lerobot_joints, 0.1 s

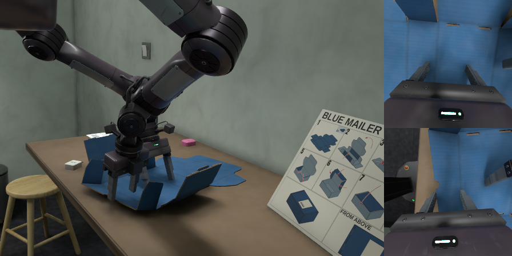R joints 48 26 -99 88 -45 -29 47, 343 -6 38, 4 24 -97, 100 0 4, 59. L joints 47 10 -75 41 -52 -10 15, 504 19 17, 1 -36 -93, -100 -1 0, 89. Torso joints 936. Base. Camera -223 -714 427, 74 63 -23, 65 -76 4
{"right_j1.pos": 48.4, "right_j2.pos": 25.5, "right_j3.pos": -98.5, "right_j4.pos": 87.9, "right_j5.pos": -44.5, "right_j6.pos": -28.8, "right_j7.pos": 46.8, "right_grip.pos": 54, "left_j1.pos": 47.1, "left_j2.pos": 9.7, "left_j3.pos": -75.4, "left_j4.pos": 41.0, "left_j5.pos": -51.8, "left_j6.pos": -9.6, "left_j7.pos": 15.2, "left_grip.pos": 81, "t1.pos": 936.1, "forward.pos": 0.0, "left.pos": 0.0, "turn_left.pos": 0.0}

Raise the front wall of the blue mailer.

{"right_j1.pos": 49.7, "right_j2.pos": 27.1, "right_j3.pos": -97.8, "right_j4.pos": 89.5, "right_j5.pos": -42.9, "right_j6.pos": -28.9, "right_j7.pos": 45.3, "right_grip.pos": 51, "left_j1.pos": 46.6, "left_j2.pos": 8.0, "left_j3.pos": -76.5, "left_j4.pos": 37.3, "left_j5.pos": -50.2, "left_j6.pos": -8.9, "left_j7.pos": 13.4, "left_grip.pos": 84, "t1.pos": 934.9, "forward.pos": 0.0, "left.pos": -0.1, "turn_left.pos": 0.0}
